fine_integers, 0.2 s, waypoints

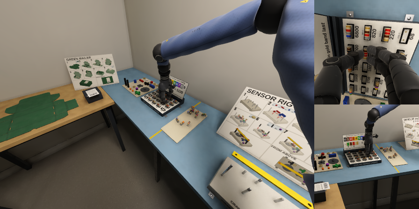R 817 48 59, 10 -10 -99, -77 63 -14, 5, tips 0 -17 177, 15 9 178, -15 10 178. Camera 141 11 539, 77 13 -62, 16 -99 0
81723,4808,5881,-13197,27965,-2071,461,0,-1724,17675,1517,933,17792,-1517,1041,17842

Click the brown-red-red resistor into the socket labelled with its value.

81850,4756,5956,-13207,27927,-1992,0,0,-822,17394,1517,-67,17392,-1517,141,17442
